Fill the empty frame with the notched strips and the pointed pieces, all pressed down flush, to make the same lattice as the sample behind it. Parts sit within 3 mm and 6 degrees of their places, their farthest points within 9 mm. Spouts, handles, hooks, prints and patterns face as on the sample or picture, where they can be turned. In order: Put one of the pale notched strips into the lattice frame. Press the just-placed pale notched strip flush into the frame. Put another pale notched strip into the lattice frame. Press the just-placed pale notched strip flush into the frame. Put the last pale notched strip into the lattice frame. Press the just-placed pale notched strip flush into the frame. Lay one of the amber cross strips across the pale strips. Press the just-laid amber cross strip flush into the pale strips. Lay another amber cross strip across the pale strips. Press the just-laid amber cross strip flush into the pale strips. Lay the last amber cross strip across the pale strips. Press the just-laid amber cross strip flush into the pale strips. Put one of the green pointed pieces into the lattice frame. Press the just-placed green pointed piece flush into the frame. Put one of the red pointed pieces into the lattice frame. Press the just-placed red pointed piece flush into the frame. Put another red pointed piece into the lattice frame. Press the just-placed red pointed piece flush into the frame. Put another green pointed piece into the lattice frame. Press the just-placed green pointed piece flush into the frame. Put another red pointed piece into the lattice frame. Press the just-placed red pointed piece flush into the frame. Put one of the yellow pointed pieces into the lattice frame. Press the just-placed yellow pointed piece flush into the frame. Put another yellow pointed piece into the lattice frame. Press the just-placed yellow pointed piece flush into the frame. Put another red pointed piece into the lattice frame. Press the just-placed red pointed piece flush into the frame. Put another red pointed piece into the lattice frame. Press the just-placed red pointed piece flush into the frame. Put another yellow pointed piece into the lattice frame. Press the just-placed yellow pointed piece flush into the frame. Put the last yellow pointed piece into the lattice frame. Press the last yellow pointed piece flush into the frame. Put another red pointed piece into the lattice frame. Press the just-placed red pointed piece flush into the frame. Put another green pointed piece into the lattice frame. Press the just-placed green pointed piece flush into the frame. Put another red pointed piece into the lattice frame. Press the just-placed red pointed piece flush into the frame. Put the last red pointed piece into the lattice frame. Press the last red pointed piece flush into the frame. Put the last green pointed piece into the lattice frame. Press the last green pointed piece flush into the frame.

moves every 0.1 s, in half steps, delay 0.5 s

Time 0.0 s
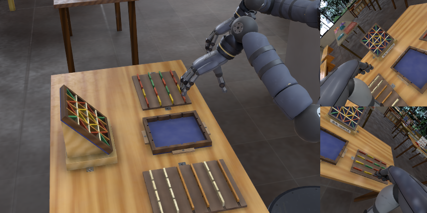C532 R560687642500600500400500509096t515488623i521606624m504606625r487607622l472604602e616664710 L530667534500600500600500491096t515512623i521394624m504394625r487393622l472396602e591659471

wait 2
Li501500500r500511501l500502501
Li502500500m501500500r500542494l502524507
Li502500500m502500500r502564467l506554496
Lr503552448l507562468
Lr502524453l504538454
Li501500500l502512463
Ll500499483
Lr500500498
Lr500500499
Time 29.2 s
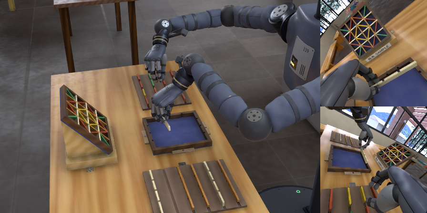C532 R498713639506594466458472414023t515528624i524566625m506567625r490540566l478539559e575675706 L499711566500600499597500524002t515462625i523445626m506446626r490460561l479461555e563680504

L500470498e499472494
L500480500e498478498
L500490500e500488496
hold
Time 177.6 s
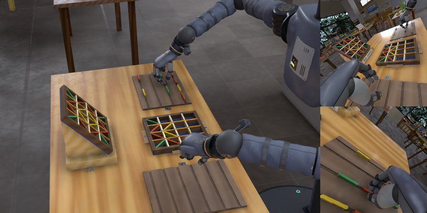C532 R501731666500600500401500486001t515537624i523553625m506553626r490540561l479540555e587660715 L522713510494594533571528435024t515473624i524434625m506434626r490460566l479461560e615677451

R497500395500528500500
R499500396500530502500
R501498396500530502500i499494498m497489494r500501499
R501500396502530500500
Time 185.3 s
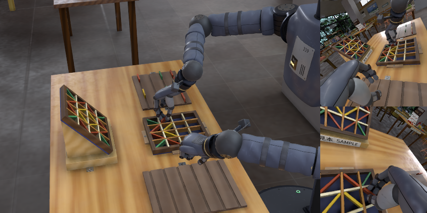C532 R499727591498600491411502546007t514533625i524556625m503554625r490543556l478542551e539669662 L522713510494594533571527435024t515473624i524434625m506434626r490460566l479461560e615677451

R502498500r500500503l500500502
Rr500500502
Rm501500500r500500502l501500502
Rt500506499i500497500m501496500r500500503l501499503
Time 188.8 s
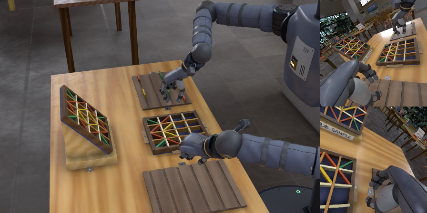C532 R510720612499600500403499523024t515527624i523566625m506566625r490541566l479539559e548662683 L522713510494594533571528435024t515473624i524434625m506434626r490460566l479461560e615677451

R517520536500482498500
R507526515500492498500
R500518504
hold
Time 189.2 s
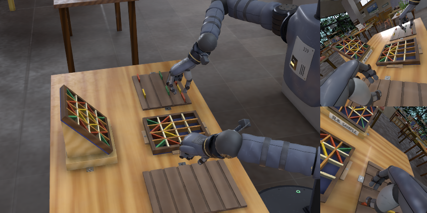C532 R517720627499600500400499498024t515527624i523566625m506566625r490541566l479539559e566660702 L522713511494594533571528435024t515473624i524434625m506434626r490460566l479461560e615677451

R500500500500500500500
hold
R500502500t500504500i500498501m500496500
R498514498t500505500i500497500m500495500
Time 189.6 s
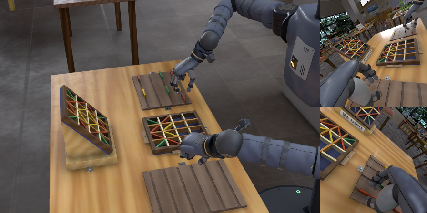C532 R520724634500600500401500486024t515527624i523566625m506566625r490541566l479539559e577660710 L522713511494594533571527435024t515473624i524434625m506434626r490460566l479461560e615677451

R498526496t500505500i500496500m500495500
R498528498t500504500i500495500m500495500
R500524500t500504500m500495500
R500512500t500504500i500495500m500495500
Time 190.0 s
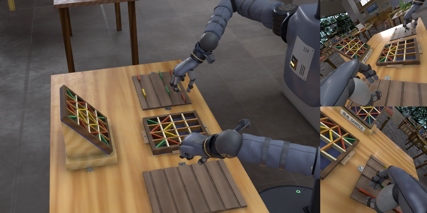C532 R520725634500600500401500486023t515527624i523566625m506565625r490541566l479539559e577660710 L522713511494594533571527435024t515473624i524434625m506434626r490460566l479461560e615677451

Rt500504500i500495500m500495500
Rt500505500i500495500m500495500
Rt500505500i500495500m500495500
Rt500501500i500494500m500500499
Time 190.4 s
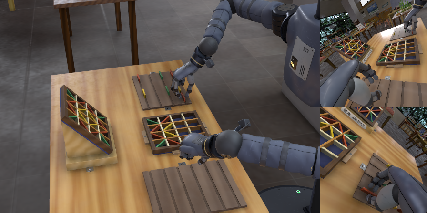C532 R520730633500600500401500486013t515533624i523561625m506559625r490541566l479539559e576662709 L522713510494594533571527435024t515473624i524434625m506434626r490460566l479461560e615677451

Rt500505498i500498499m500497498
Rt501512496i499496498m500494497r500500498l500500498
Rt502518493i498494496m499491495r500500497
R500498500l501500497
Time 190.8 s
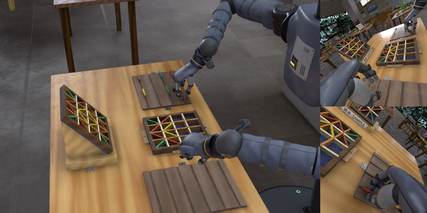C532 R520731633500600500401500486004t515536625i523556626m506555626r490541566l479539559e576662709 L522713510494594533571528435024t515473624i524434625m506434626r490460566l479461560e615677451

R500484500t502518494i498493497m499490496r500500497e502486504
R500468496t502516494m500490496r500500497l501501498
R500454476500510500500i499492497l500500498
R498450450500520500500i499491497r499500497l500500498
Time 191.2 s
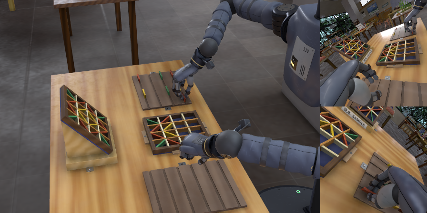C532 R520731633500600500401500486002t515537624i524554625m506554626r490541565l478539558e576662709 L522713510494594533571527435024t515473624i524434625m506434626r490460566l479461560e615677451

R497466421500524502500
R498486403502528502500r500501497l500501498
R497496397502530500500e393510390
R499500396500528500500e406508379
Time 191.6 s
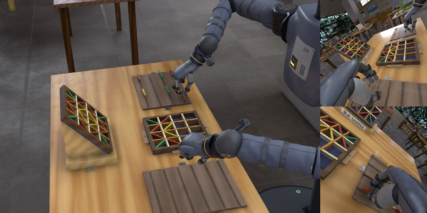C532 R520726632500600500401500487001t515538624i523555625m506553626r491540561l479540556e576660709 L522713511494594533571527435024t515473624i524434625m506434626r490460566l479461560e615677451

R499500396500528502500t501517494r500501498l500501498
R499500396500528502500
R499498396500528500500e451514365
R499498394500528500500m499491495r499501499e462486364
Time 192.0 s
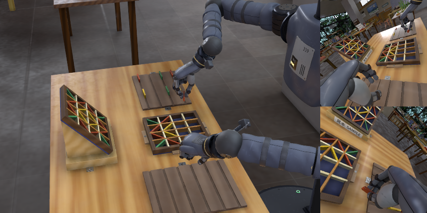C532 R519720614499600500400499507001t516538624i524554625m506553626r490541558l479540553e559661696 L522713511494594533571527435024t515473624i524434625m506434626r490460566l479461560e615677451

R499500394500528502500e472456359
R499500398500530502500e486450362
R498502402500528500500e501480372
R499508414500524500500e509510394
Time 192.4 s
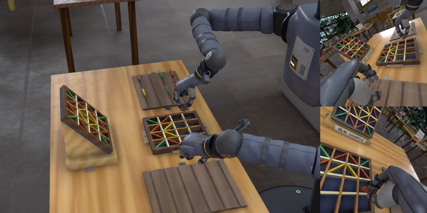C532 R519720588499600501405498531001t516538624i524554625m506553626r490542556l478542551e538665661 L522713510494594533571527435024t515473624i524434625m506434626r490460566l479461560e615676451

R501522448500514502500e510518435 Le500498498
R500528480
R498518496
hold
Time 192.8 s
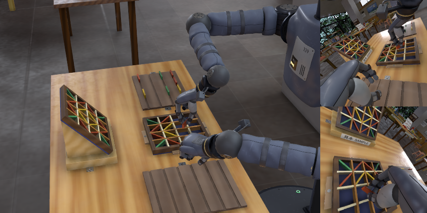C532 R518720568498600501413497550001t516538624i524554625m506553626r490543556l478542551e535658637 L522713510494594533571527435024t515473624i524434625m506434626r490460566l479461560e615677451

hold
hold
R500502498506496495500
R500506498513490491500
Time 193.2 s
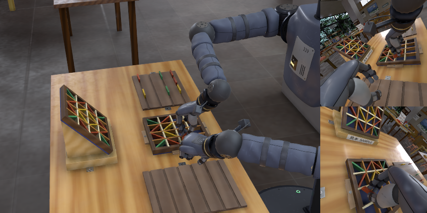C532 R518725558497600502418497557001t516538624i524554625m506553626r490543556l478542551e537661621 L522713510494594533571528435024t515473624i524434625m506434626r490460566l479461560e615676451

R500508498510492495500
R500510498
R498508500
R498506500
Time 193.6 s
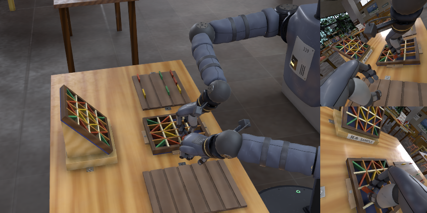C532 R518725558499600504417497556001t516538624i524554625m506553626r490543556l478542551e537661621 L522713510494594533571527435024t515473624i524434625m506434626r490460566l479461560e615676451

R500506500498500502500
R502506500494500503500
R504506502492500503500
R502506502492500503500
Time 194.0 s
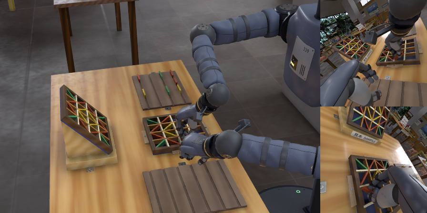C532 R518727558501600508415496553001t515538624i524554625m506553626r490543556l478542551e537661619 L522713510494594533571528435024t515473624i524434625m506434626r490460566l479461560e615676451

R502504502496500504500
hold
hold
R500500500t500512496i498493498m500493497
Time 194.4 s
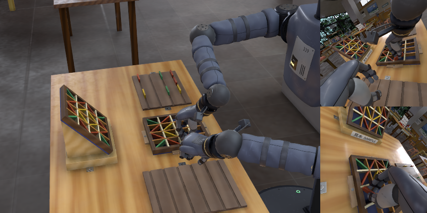C532 R518728558499600504415497553001t515538624i524554625m506553625r490543556l478542551e537662621 L522713510494594533571528435024t515473624i524434625m506434626r490460566l479461560e615676451

R500498500t500504499i499498499m500498499
Rt500499500i500501500m500501500
R500496500t500498500i500502500m499502500
R500492500t500497500i500503500m500503500
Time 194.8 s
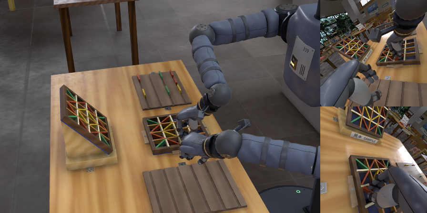C532 R518728558497600502415496553001t515538624i524554625m506553626r490543556l478542551e537663622 L522713510494594533571528435024t515473624i524434625m506434626r490460566l479461560e615676451

R500488500500502500500t500496500i500504500m500504500
R500484502498510498500i500504500m500505500r500500503l500498504
R500480504495516494500t500499500r500499504l500499503
R500486504496512496500r500498507l501498506
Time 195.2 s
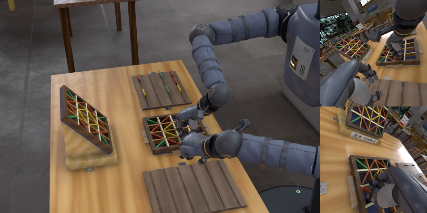C532 R518728558497600503415496553004t515536625i524556626m506555626r490543556l478542551e537663621 L522713510494594533571527435024t515473624i524434625m506434626r490460566l479461560e615676451

Rr500499504
Rr500500504l500500503
Rr500500502l500500502
Rt500505500i500494500m500494500r500499503l500500502
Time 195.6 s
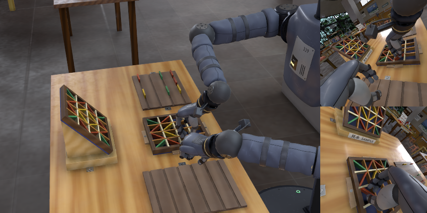C532 R519725558500600501419499559012t515533625i524560626m506560626r490542558l478540554e536662622 L522713510494594533571528435024t515473624i524434625m506434626r490460566l479461560e615676451

Rt500506500
R502502500i500493499m500493499l501500501
R502504500t500505500i500494499m500494499r500500501
R500506500t500505500
R500510500498500500500t500507498i499497499m500497499r500500499
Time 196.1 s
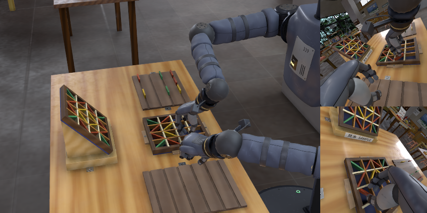C532 R519724559500600500420500560012t515533625i524560626m506561626r490541564l478540558e536662622 L522713510494594533571528435024t515473624i524434625m506434626r490460566l479461560e615676451

R500516500t501516493i497492497m499492496r500500497l500500498
R500518500t503525488i496487495m499487493
R500520500t503526487i496486494m499486492r500500497l501500497e500502496
R502520500t504522489i497488494m500488493r500500497e500502496
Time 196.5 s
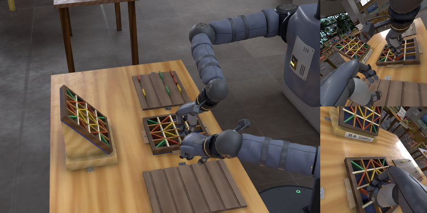C532 R519724559500600501420500560000t515539625i524553625m506553625r490540566l479539559e537662622 L522713510494594533571527435024t515473624i524434625m506434626r490460566l479461560e615676451

R504516500t504521490i498489495m501489494l501501498e502510498
R504516502t504516494i499492497m502491496r500500497l500500498e502512498
Rt503510497i499496499m502493497l500500498e500504498
R500516500t501504499i498499499m500496498r500501499l500501498
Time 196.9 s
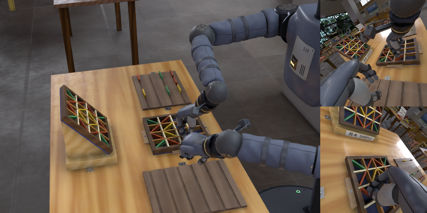C532 R518727559500600500420500560000t514544623i523550625m505551625r490540564l479539558e537664622 L522713511494594533571527435024t515473624i524434625m506434626r490460566l479461560e615676451

Rt501503499l500501500
Ri499499499m500496498r500501501l500500501
R500508500t501498500i500502500m500500499r500500502
R500498500500500500500t501489501i501508501m500508500l500500503
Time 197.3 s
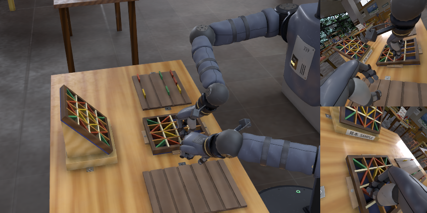C532 R519728558500600500420500560000t515545623i525548625m506552625r490540561l479540555e537664622 L522713511494594533571528435024t515473624i524434625m506434626r490460566l479461560e615675451

R500482500500498502500t501483501i501515501m500511500r500500502
R501466506500494502500i501512500m500512500r500500502l500500503
R501462536500488500500i499509500m500508500r500500502
R498468570500482500500r500500502
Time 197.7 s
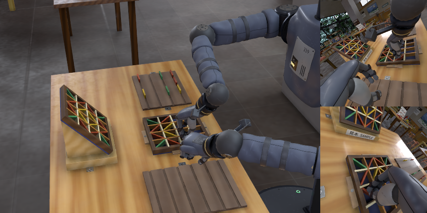C532 R519728558500600499420500560000t514545623i524550625m507552625r490541560l478540554e537663622 L522713511494594533571528435024t515473624i524434625m506434626r490460566l479461560e615676451

R496480594500478500500r500500502
R497494606500474498500r500500502l501499501e501478623
R499500608500474498500e513476626
R499500606500476500500
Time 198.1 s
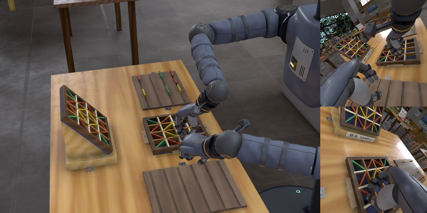C532 R519724560499600500418500557019t515529624i525564625m507563625r490541563l478540558e536660626 L522713510494594533571528435024t515473624i524434625m506434626r490460566l479461560e615676451

R499498606500476500500
R499498606500476500500
R497500608502476500500e563490626
R497500608502474500500e578490621
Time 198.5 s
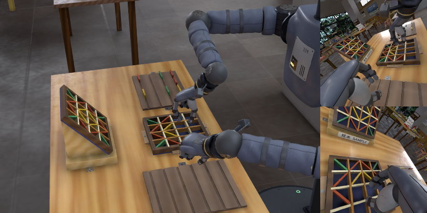C532 R518720578499600499410500544024t515528624i523566626m507566625r490540565l478540559e535656646 L522713510494594533571528435024t515473624i524434625m506434626r490460566l479461560e615676451

R499498606500474498500e592496616
R499498606500476498500e603502607
R497500608500476500500e612508594
R497500606500476500500e617510582
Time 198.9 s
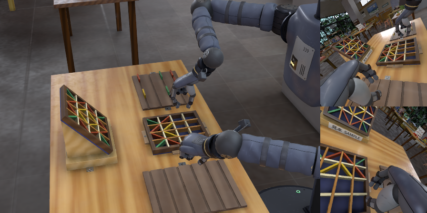C532 R518720601500600499404500526024t515527624i523566626m507566625r490540566l479539559e543654674 L522713510494594533571528435024t515473624i524434625m506434626r490460566l479461560e615676451

R499504602500476500500
R498508592502478500500
R499520560502486500500
R498526526500494500500
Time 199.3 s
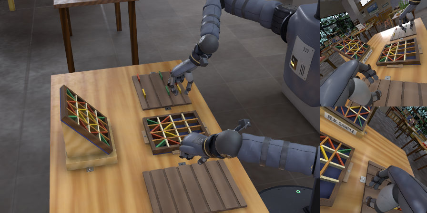C532 R517720625500600500400500507024t515527624i523566626m507566625r490540566l479539559e563653700 L522713510494594533571528435024t515473624i524434625m506434626r490460566l479461560e615676451

R499520508
hold
hold
hold
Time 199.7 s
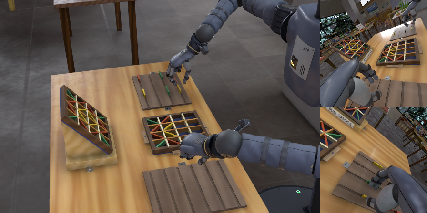C532 R517721647500600500401500489024t515527624i523566626m507566625r490540566l479539559e587655715 L522713511494594533571528435024t515473624i524434625m506434626r490460566l479461560e615676451

R498514498t500504500i500495500m500495500
R498528498502500502500
R500530498t500504500i500494500m500495500
R500524500t500504500i500494500m500495500
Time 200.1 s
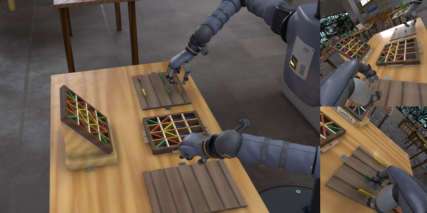C532 R517725651500600500401500486024t515527624i523566626m507566625r490540566l479539559e590656716 L522713510494594533571527435024t515473624i524434625m506434626r490460566l479461560e615676451

Ri500494500m500495500
Rt499504500i500494500m500495500
R502502500t499504500i500494500m500495500
Rt500504500i500494499m500495500
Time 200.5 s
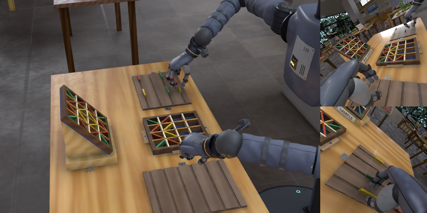C532 R516728651500600500401500486018t515530624i523563626m507563625r490540566l479539559e589657716 L522713510494594533571527435024t515473624i524434625m506434626r490460566l479461560e615676451

Rt500502500m500495500
Rt501506498i499496498m499498498
Rt502512496i498494498m499496497r500500497l500500498
Rt502518493i498492496m499494495
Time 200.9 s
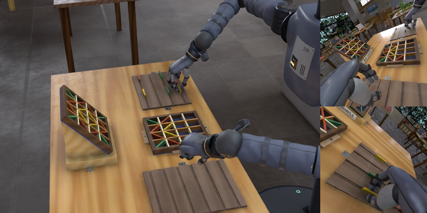C532 R516731651499600500401499486006t515535624i524555626m507556625r490540566l479539559e588657715 L522713510494594533571528435024t515473624i524434625m506434626r490460566l479461560e615676451

R500498500t502516494r500500497l501500497
R500486500t502516494i498491496m499492496r500500497
R500470496r500500497l501501497
R500454480500508500500r500500497
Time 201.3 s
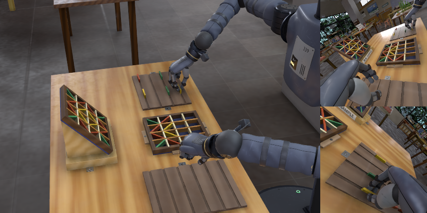C532 R516731651499600500401499486003t515536624i524553626m506554625r490540566l479539559e588657715 L522713510494594533571527435024t515473624i524434625m506434626r490460566l479461560e615676451

R500448458500516500500
R498464430500520500500m500492497r500501497l500500498e429482466
R498486409502524500500e396482447
R498496402502526500500e384486426
